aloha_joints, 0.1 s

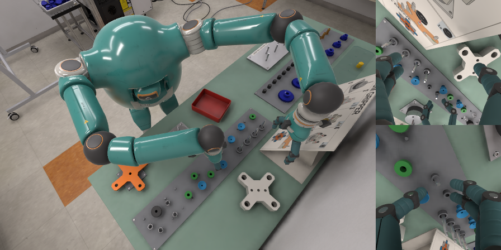R joints 118 24 -73 73 -82 85 84, 494 122 64, -9 16 -98, -98 15 12, 35, tips 0 -27 145, 12 25 146, -12 26 146. L joints 129 77 -91 80 -72 93 6, 578 326 169, 0 0 -100, 91 -41 0, 110, tips 0 64 146, 12 -63 147, -12 -63 146. Torso joints 372. Base. Camera 703 -40 756, -47 16 -87, 40 91 -5
[2.245, 1.344, -1.583, 1.402, -1.264, 1.623, 0.105, 0.87, 0.000, 0.064, 0.146, 0.012, -0.063, 0.147, -0.012, -0.063, 0.146, 2.062, 0.413, -1.272, 1.279, -1.430, 1.483, 1.464, 0.28, 0.000, -0.027, 0.145, 0.012, 0.025, 0.146, -0.012, 0.026, 0.146, 0.372, 0.000, 0.000, 0.000]

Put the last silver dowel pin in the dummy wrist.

[2.244, 1.346, -1.583, 1.403, -1.264, 1.622, 0.104, 0.88, 0.000, 0.064, 0.146, 0.012, -0.063, 0.147, -0.012, -0.063, 0.147, 2.087, 0.376, -1.302, 1.259, -1.453, 1.502, 1.496, 0.24, 0.000, -0.022, 0.145, 0.012, 0.021, 0.146, -0.012, 0.022, 0.146, 0.372, 0.000, 0.000, 0.000]
